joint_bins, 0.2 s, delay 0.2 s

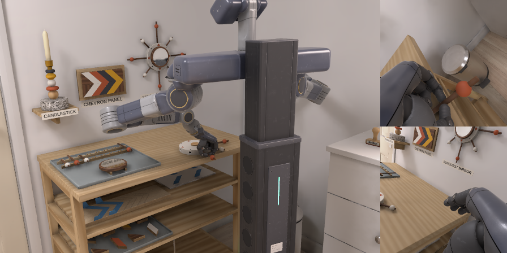R joints 58 77 -64 37 129 -96 -60, 545 -375 183, -7 59 -80, 64 64 42, 96, tips 15 -12 123, 21 106 124, 4 106 125, -13 107 122, -28 104 102. L joints 47 69 -112 119 59 -45 -8, 328 19 3, 13 1 -99, -8 100 0, 0, tips 18 -36 106, 19 -55 107, 7 -45 63, -10 -43 57, -22 -42 51. Torso joints 540. Base. Camera -1068 642 580, 90 -35 -27, -37 -93 -3

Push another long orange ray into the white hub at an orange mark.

128 128 128 128 128 128 128 255 128 128 128 128 128 128 128 128 128 128 128 128 128 128 128 128 128 128 128 128 128 128 10 128 129 128 128 126 128 128 128 128 128 128 128 128 128 128 128 128 128 128
